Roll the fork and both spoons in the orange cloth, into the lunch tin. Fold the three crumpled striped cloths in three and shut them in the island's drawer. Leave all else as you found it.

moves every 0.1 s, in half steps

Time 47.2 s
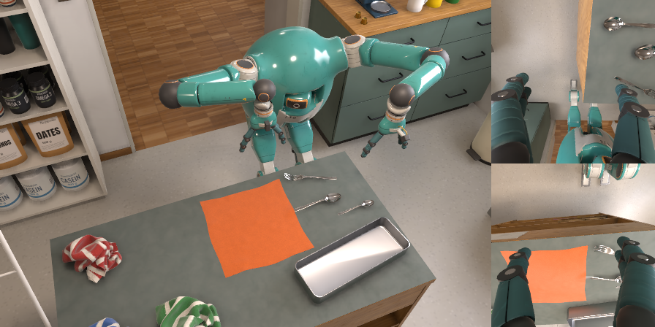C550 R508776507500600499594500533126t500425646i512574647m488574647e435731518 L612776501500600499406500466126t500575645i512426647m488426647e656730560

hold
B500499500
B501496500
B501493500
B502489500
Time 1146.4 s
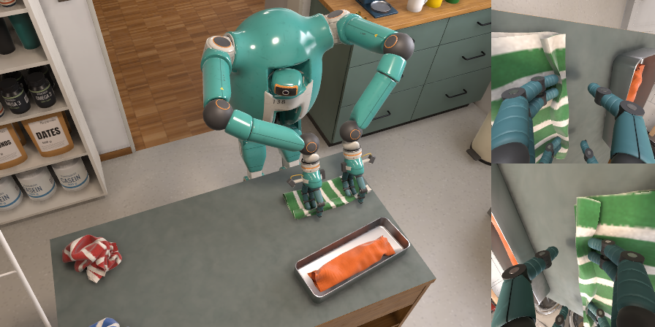C550 R553804457516588455470547583045t500468645i512530646m488530646e473726489 L588804471516588455530453417044t500531645i512470646m488470646e614703541

R505500485 L506500489
R505500485 L506498489500502500500
R503500485 L506498487e493500497
R503500485 L506500487
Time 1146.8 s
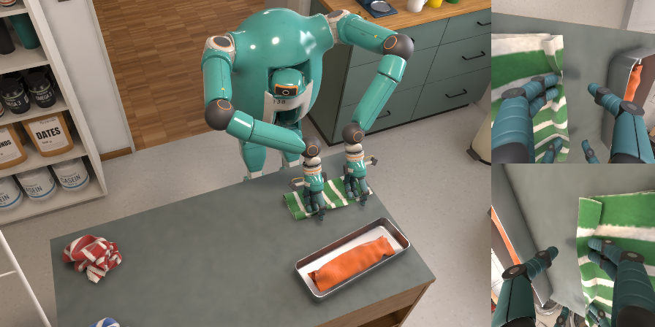C550 R554803454516588455470547583045t500468645i512530646m488530646e474727489 L589804468515588455529453417045t500531645i512470646m488470646e614704541

R503500483 L504500487
R503502483502502500500 L506502489
R505502485 L506500489
R505502485 L506500489
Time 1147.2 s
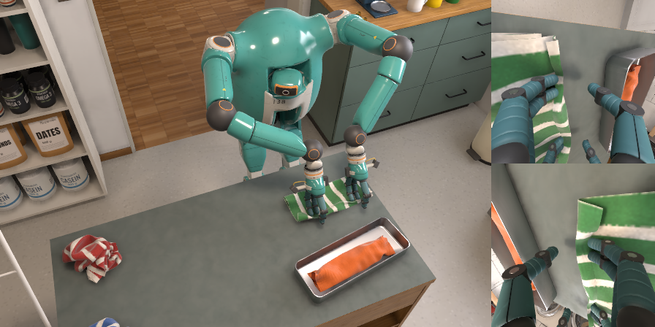C550 R555804451515589456471546584045t500468645i512530646m488530646e476727489 L590804466515588456529453417045t500531645i512470646m488470646e613705540

R505500485 L506500487
R503500485 L506500487
R503500485 L506500489
R504502487 L506502489
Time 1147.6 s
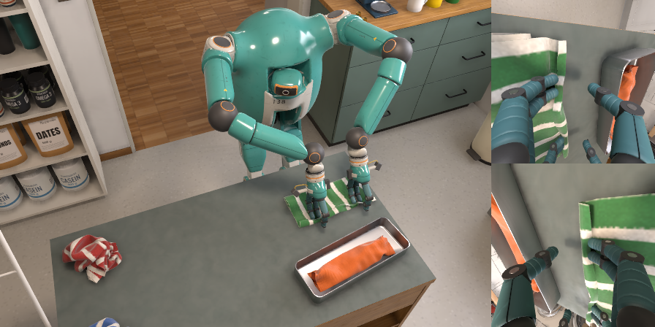C550 R555804448515589456471546584045t500468645i512530646m488530646e477728489 L591804463515588456529453417045t500531645i512470646m488470646e613706540

R502502491
hold
hold
hold
hold
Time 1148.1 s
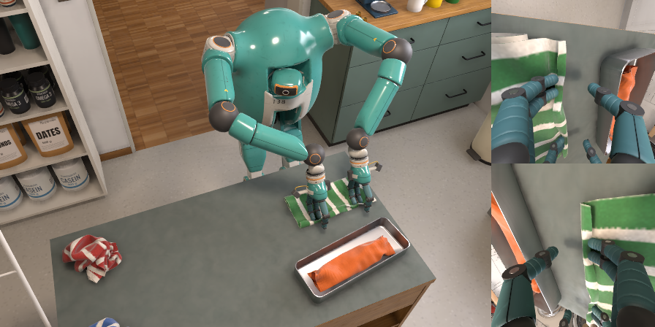C550 R556804447515589456471546584045t500468645i512530646m488530646e478729489 L592804463515588456529453417045t500531645i512470646m488470646e613707540

R498486500498498500500 L500486502
R496472501 L503474504
R490472502 L505474505502500500500
R486484503504500501500 L508484511504500501500
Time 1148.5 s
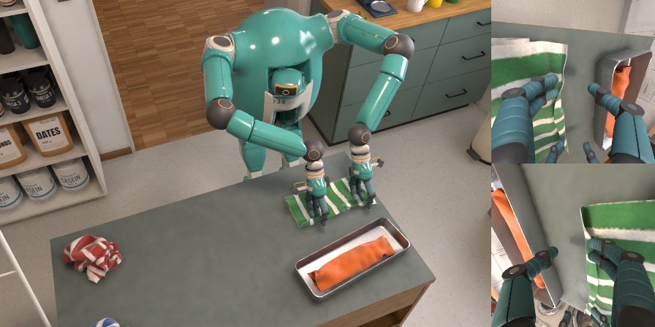C550 R554799447515588456470547583045t500468645i512530646m488530646e476726489 L593800464515589457529454416045t500531645i512470646m488470646e615704541

R480488500506500501500e484484499 L515490513507500503500
R471490497506500501500 L521490516507500503500
R467494500507500503500 L524492518506500501500
R467498500507500503500 L522496518506500501500
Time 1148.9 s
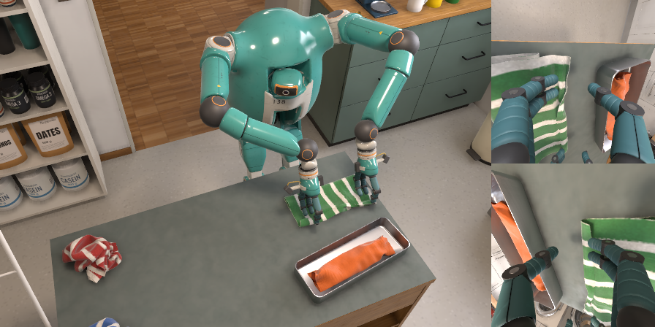C550 R548797447514591460470542585045t500468645i512530646m488530646e471723489 L597798468514591461530458414045t500531645i512470646m488470646e619702544

R470506502509500502500 L520506519509500502500
R474512501509500502500 L520512517509498504500
R486508501 L512510510
R496502499
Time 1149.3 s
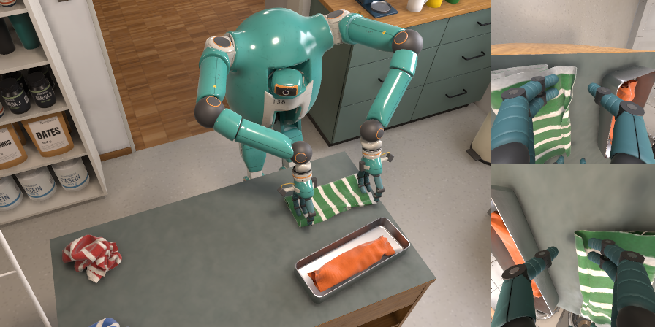C550 R543799447513592464469538587045t500468645i512530646m488530646e467724489 L600799471513593465531463413045t500531645i512470646m488470646e622703546

hold
hold
R498506502502500502500t500505500i500495500m500496500 L504506497506500501500t500496500i500504500m500505500
R494514503507500503500 L507512497515500503500
R494516501507500503500t500505500m500496500 L507514497517500505500t500496500i500504500
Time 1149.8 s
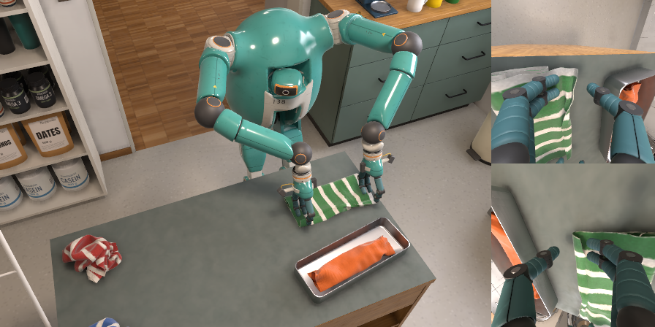C550 R542801448512594467469535588037t500472645i512526646m488527646e467725489 L601801470511595472532469410038t500528645i512473646m488473646e622707544

R494514501507500503500t500501500i500499500m500500501 L506514497516502507500t500500501i500499500m500500501
R496514501507500503500t500507498i500495499m500495499 L505514495516502507500t500493498i500505499m500505499
R496514499507500503500t500502500i500498500m500497500 L505514495517500505500t500498500i500502500m500502500
R497512496507500503500t500508498i500494499m500493499 L503514493515500505500t500491498i500506499m500507498
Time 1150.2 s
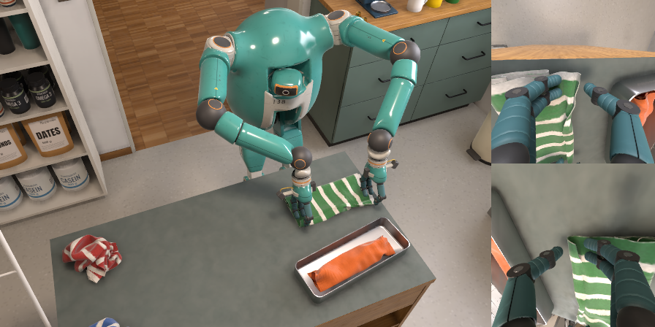C550 R542804448510595471468531590030t500477644i512523646m488524646e468726489 L602804470507598482532481407031t500524645i512476646m488476646e622712543

R499510496507500503500t500498501i500501501m500500501 L503516493513500506500t500501501i500500501m500500501
R501510496509500502500 L503516493513500504500t500493498i500505499m500506499
R501510494509500502500 L503512493511500504500t500504501i500499501m500498501
R500508492507500503500i500501500m500501500 L503508493507500503500t500503501
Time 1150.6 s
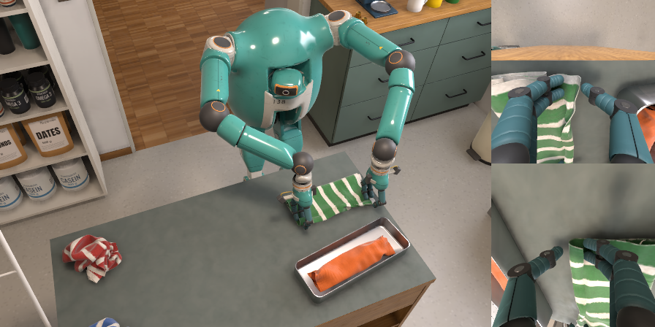C550 R542806447508597476468525591031t500475645i512523647m488524647e471728489 L603807469503600492533491406024t500520644i512479646m488480646e619719540

R502506491507500503500 L503506495504500501500
R504506487507500503500 L501504494
R505508483506500501500 L503502493502500500500i500499500
R504506481504500501500 L503502493m500499500
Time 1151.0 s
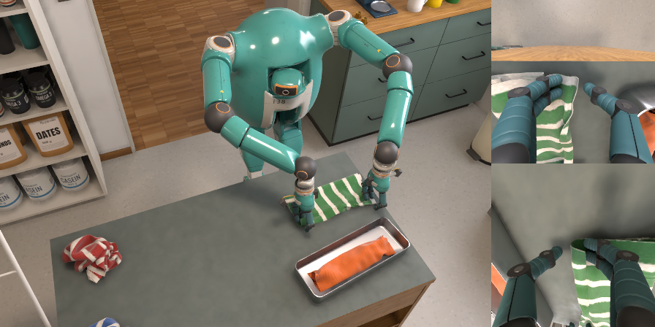C550 R542806445507598482467519592032t500475645i512524646m488524646e475730489 L603808468502600494533494406032t500525645i512476647m488476647e617721539

R504506481505500503500 L503502493502500502500
R503504485
hold
R501504496 Lm500502500
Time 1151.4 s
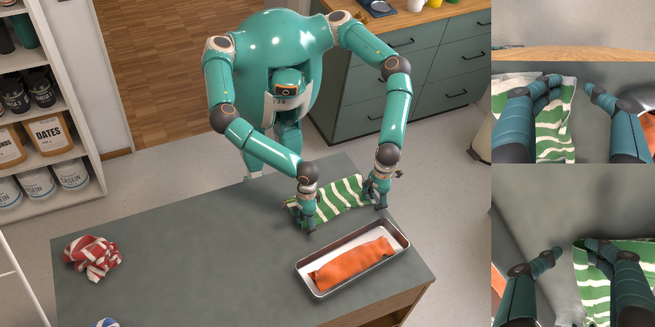C550 R543806442505599484467516593032t500475645i512525646m488524647e478731489 L603808467501600496533496406033t500525646i512476646m488474647e616722538

Lm500503500
hold
Rm500499500
R503502495500500500500i500498500 Lm500503499
R504500491502500500500 L501500496m500504499
R506500489502500500500 L503500495500498498500
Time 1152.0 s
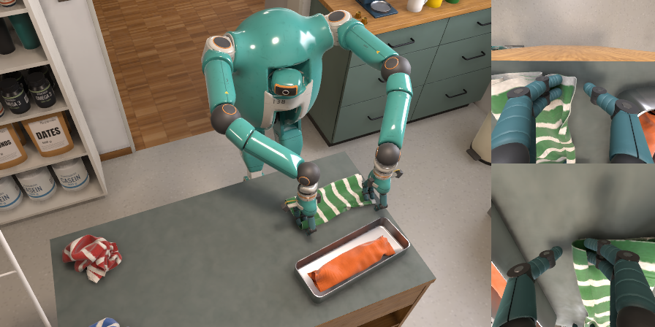C550 R544806441505599485467516593032t500475645i512524646m488524647e479732489 L603808467501600496533495406032t500525646i512476646m488476646e616723538

R506498491504500499500 L501498496
R506494491504500501500 L502498498m500499500
R504494491505500503500i500501500
R504496491507500503500 L502502498
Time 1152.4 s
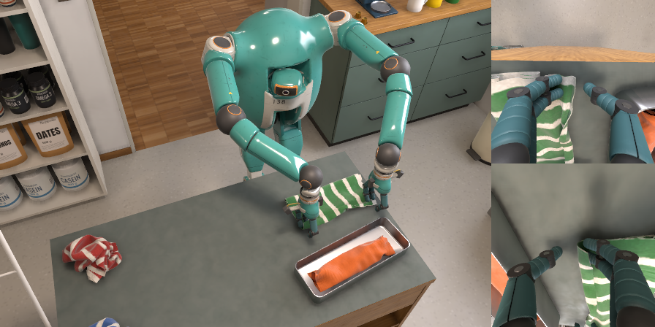C550 R545805439504599488467512594031t500475645i512523646m488524647e484733490 L604807467502600496534495406031t500525646i512476646m488477646e616722538

R504498491
R503498495502500502500
hold
hold
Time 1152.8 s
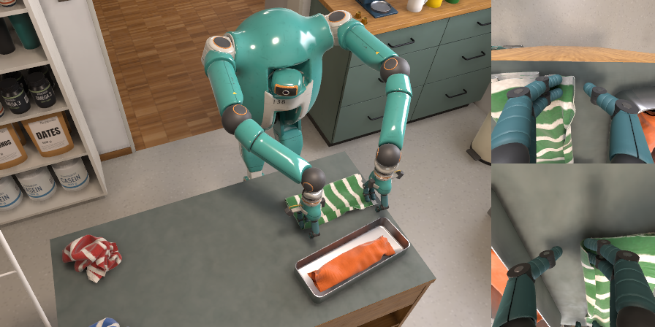C550 R545805438503600491467509594032t500475645i512524646m488524647e487733491 L604808466502600496534495406032t500525646i512476646m488476646e616723538

L500500500
Rt500504500i500496500m500496500 L500500500502500502500t500496500i500504500m500503500
R498502500502500500500t500505500i500495500m500495500 Lt500495500i500505500m500504500
R497502505t500505500m500495500 L498502502t500495500
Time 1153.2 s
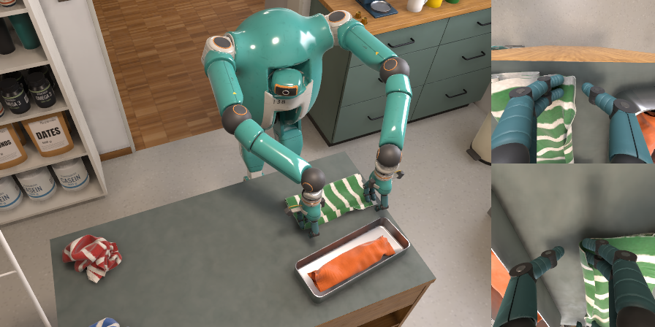C550 R545805439503600492467509594025t500479645i512521646m488520647e487733491 L604808466502600497534496406025t500521646i512479647m488479646e615723538

R497502507502500502500t500505500i500495500m500495500 Lt500495500i500505500m500504500
R497500505502500502500t500505500i500495500m500495500 L500500502502500502500t500495500i500505500m500504500
R499500504t500505500i500495500m500495500 Lt500495500i500505500m500504500
R499500504504500499500t500505500i500495500m500495500 L498502500502500502500t500495500i500505500m500504500
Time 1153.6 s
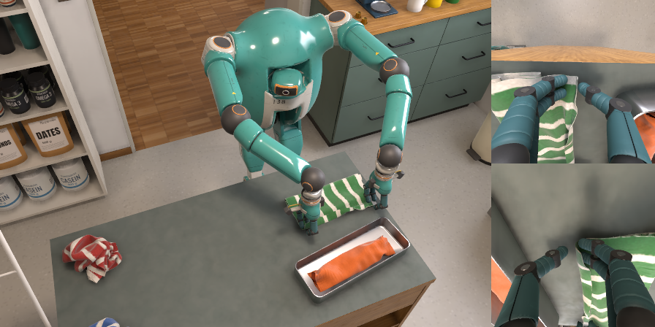C550 R545805440503600493466507594014t500484645i512516647m488515647e486733491 L604808467501600498534498406014t500515645i512484647m488483646e615724538

R499500504t500505500i500495500m500495500 L498500500t500495500i500505500m500504500
R497502507502500502500t500505500i500495500m500495500 L498500502502500502500t500495500i500505500m500504500
R497500507502500502500t500505500i500495500m500495500 Lt500495500i500505500m500504500
R499500504502500502500t500505500i500495500m500495500 L500500502502500502500t500495500i500505500m500504500
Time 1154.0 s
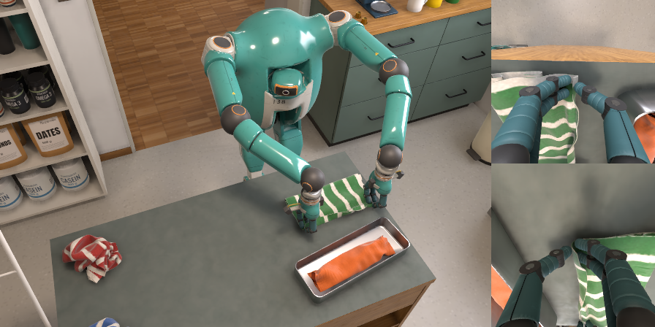C550 R544805441502600495467505594002t500490645i512510647m488509647e486733491 L603808467500600499534499406004t500509646i512490647m488488646e615724537

R499500504502500502500t500505500i500495500m500495500 L500500502t500495500i500505500m500504500
R499502504502500502500t500505500i500495500m500495500 L500500502502500500500t500495500i500505500m500504500
R499500504502500500500t500505500i500495500m500494500 Lt500495500i500505500m500504500
Rt500506499i500494499m500493499 Lt500495500i500506500m500504500
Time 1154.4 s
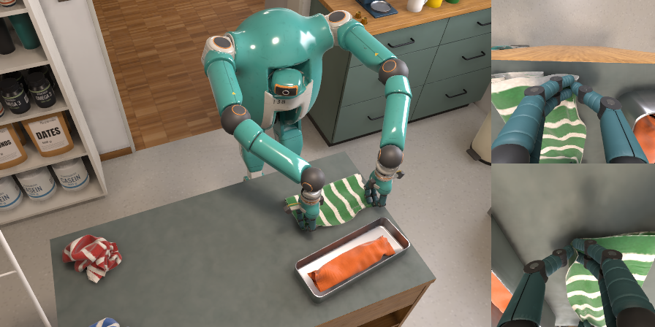C550 R544805442502600497466503594000t500493647i512507648m488506648e486733491 L603808468500600500534500406000t500504646i512494647m488492646e615724537

Rt500502499i500495499m500496499 Li500506499m500505500
Rt500513494i500489495m500489495 Lm500505500
Rt500522487i500482491m500481490 Lm500505500
Rt500529482i500477487m500476486 Lm500506500
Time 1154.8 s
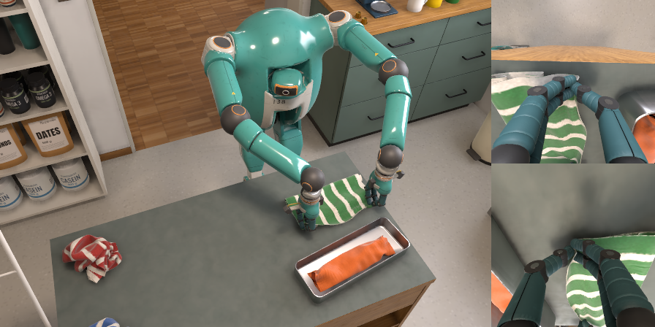C550 R544805442502600497466503594000t500495646i512503647m488506648e486733491 L603808468500600500534500406000t500504647i512497647m488495647e615724537

Ri500479488m500476487 Lt500489494i500509496m500508496
Lt500479488i500517492m500515492
Rt500525484i500483490 Lt500473482i500522488m500520488
Ri500484491
hold
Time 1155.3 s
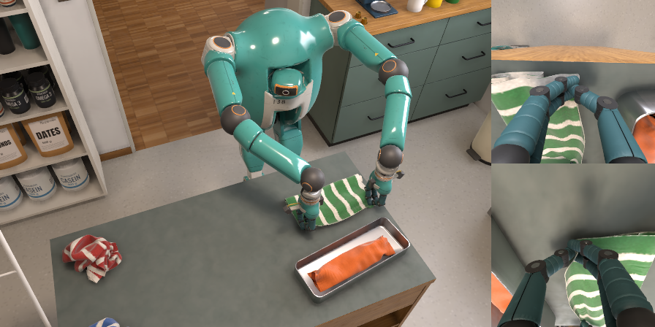C550 R544805442502600497466503594000t500496645i512500645m488506648e486733491 L603808468500600500534500406000t500499644i512501646m488498646e615724537

hold
Lt500478485
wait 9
R500498500 L498496500
R498496502 L498492502
R498492502 L498490502
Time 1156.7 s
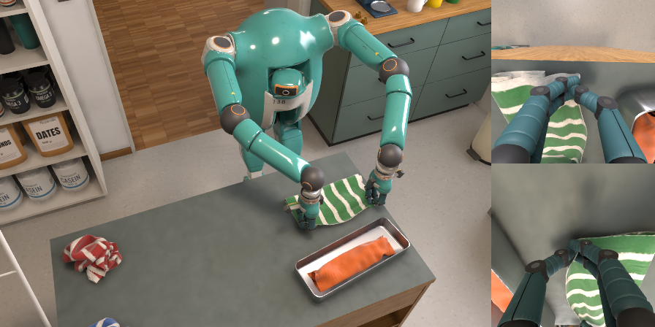C550 R544805442502600497467503594000t500496645i512500645m488506648e486733491 L603806468500600500534500406000t500499644i512501646m488498646e615724537

R498492502 L498490502
R501494504 L498490502
R501496504 L498492502500502500500
R498496502
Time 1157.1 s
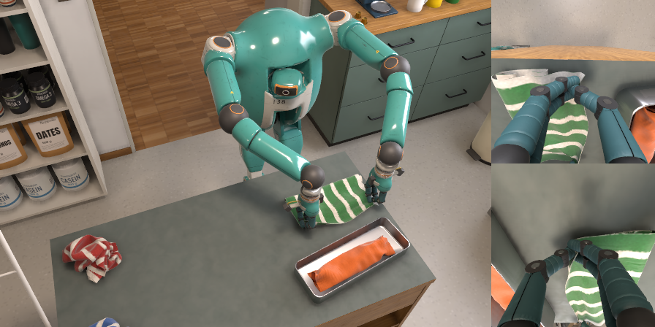C550 R544803443502600497467503594000t500496645i512500645m488506648e485732490 L603805468500600500533500406000t500499644i512501646m488498646e616722538

R498498500 L500498500
Lt500506502i500495501m500498501
hold
Lt500505501m500499500
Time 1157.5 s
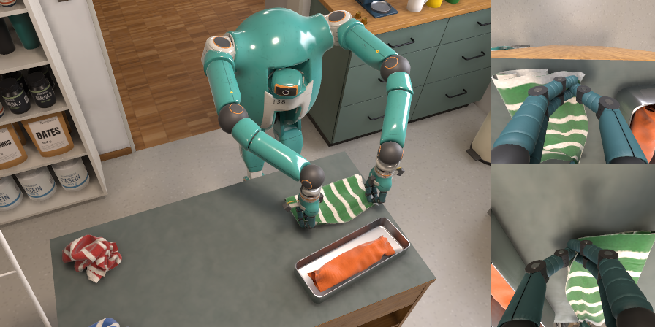C550 R543803443502600497467503594000t500496645i512500645m488506648e484732490 L603804468500600500533500406000t500503645i512499646m488496647e616722538

Lt500504500i500496500
hold
Lt500502500i500497501
Lt500501500i500498501m500501500
hold
Lt500502500i500497501
Lm500501499
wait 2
L502500498t500504500i500494501m500498500
L503500495t500513501i500485502m500490501
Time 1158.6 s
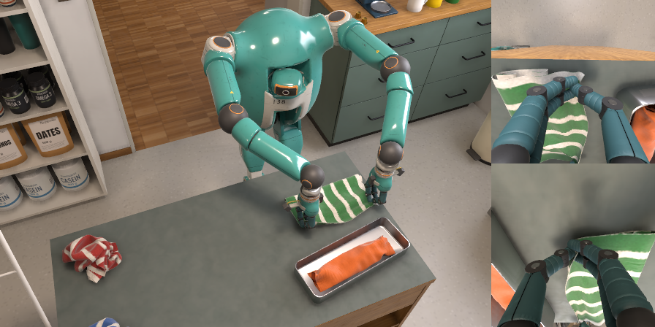C550 R543803443502600497467503594000t500496645i512500645m488506648e485732490 L603804468500600500533500406000t500504643i512498645m488496646e615722538

L503502495t500522501i500477502m500482501
L503502495502498502500t500520502i500479502m500481501
L503502495t500512501m500487500
L501502496i500495500
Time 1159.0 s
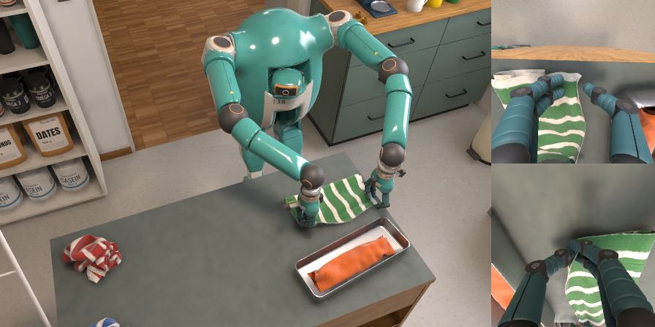C550 R543803443502600497467503594000t500496645i512500645m488506648e485732490 L604805467499600501534502406032t500526645i512476647m488478647e614724537

L502502498t500501500m500498500
L502502498502500500500t500499500
L501502496i500501500
L501504496
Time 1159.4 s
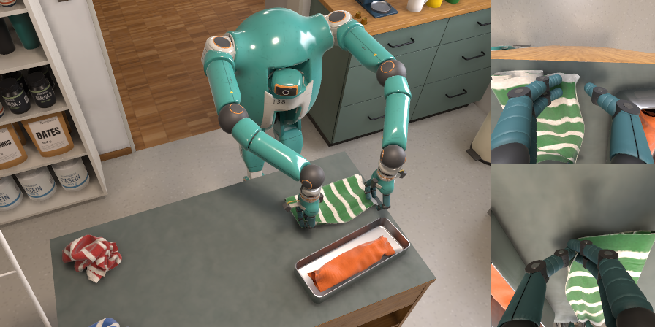C550 R543803443502600497467503594000t500496645i512500645m488506648e485732490 L604805466499600502534502406032t500525645i512475647m488476647e613725536

L502506498502500500500
L502506498
L500504498t500499501
hold
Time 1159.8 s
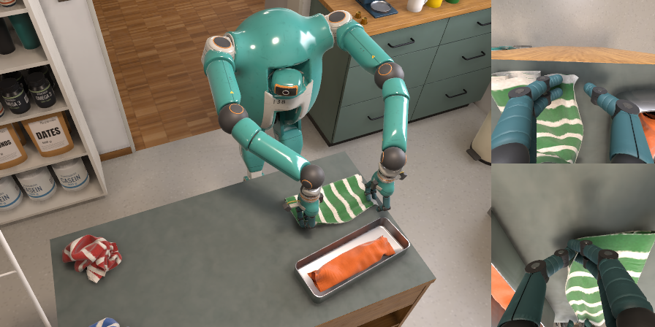C550 R543803443502600497467503594000t500496645i512500645m488506648e485732490 L604806466499600503534503406032t500525645i512476647m488476647e611727536

Lt500499500i500501499
hold
L500502500500500502500
hold
L500504500
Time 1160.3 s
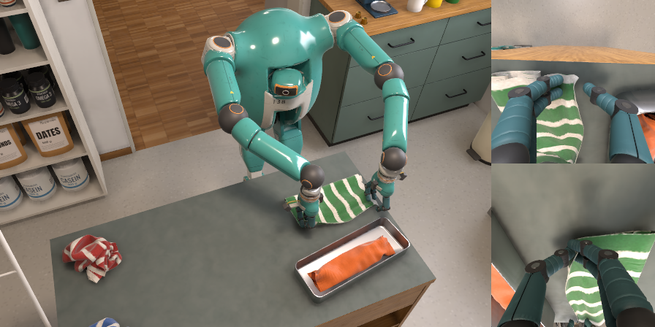C550 R543803443502600497467503594000t500496645i512500645m488506648e485732490 L604807466498600503534504406030t500524645i512477646m488476647e611727536

L500504500
L500506500
L500504500
L500504500
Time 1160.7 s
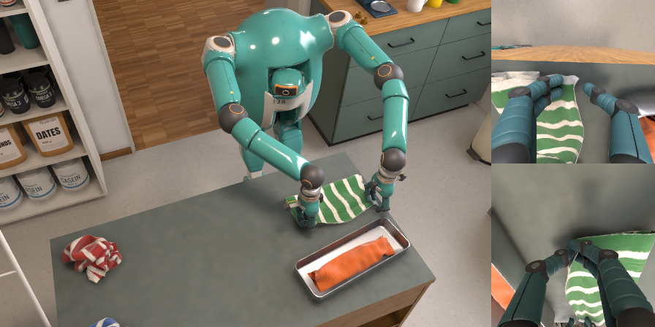C550 R543803443502600497467503594000t500496645i512500645m488506648e485732490 L604808466498600503534504406030t500524645i512477646m488476647e611728536

L500504500
L500506500500502500500
L500506500
L500500500500500500500
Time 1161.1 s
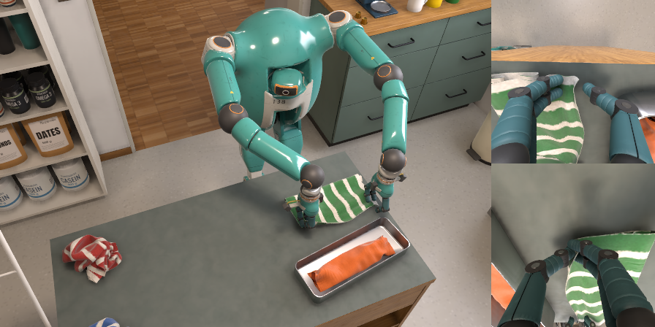C550 R543803443502600497467503594000t500496645i512500645m488506648e485732490 L604808466499600503533503406029t500523645i512477646m488476647e611728535

hold
Lt500501501m500501500
hold
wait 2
L498502502t500499500i500501500m500502500
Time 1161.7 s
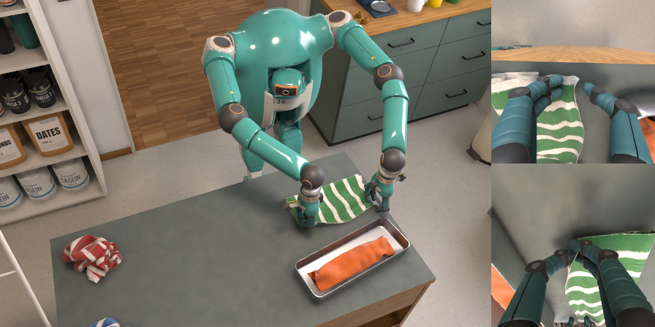C550 R543803443502600497467503594000t500496645i512500645m488506648e485732490 L604808466499600503533503406029t500524646i512477646m488477647e611728536

L497502505t500495500i500504500m500505500
L497502507t500494500m500505500
L498502509500500500500i500504501m500505500
L498502509t500494500i500504501m500505500
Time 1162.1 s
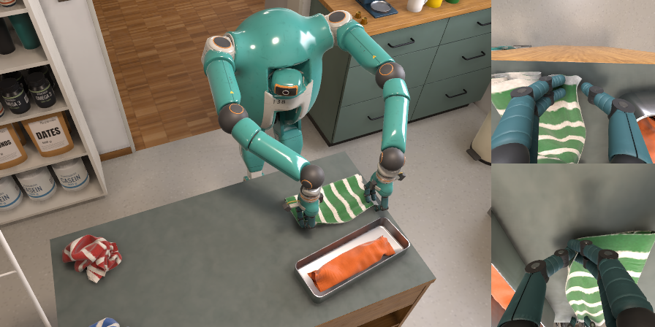C550 R543803443502600497467503594000t500496645i512500645m488506648e485732490 L604808467499600503533503406022t500520646i512481646m488482647e613727536

L497502507t500494499i500505500m500505500
L497502507500500500500t500493500i500506500m500505500
L497502507t500493500i500506500m500505500
L497502507t500494500i500506500m500505500
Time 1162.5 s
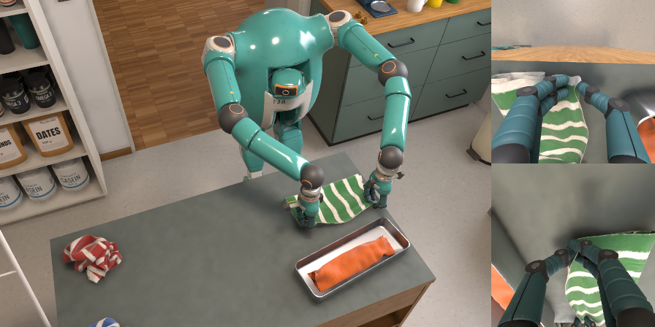C550 R543803443502600497467503594000t500496645i512500645m488506648e485732490 L603808468499600502533502406010t500514646i512486647m488488647e614725537

L497502507500500500500t500493499i500506500m500506500
L500502508t500493499i500506500m500506500
L499502506t500493499i500506499m500506499
Lt500493499i500507499m500506499
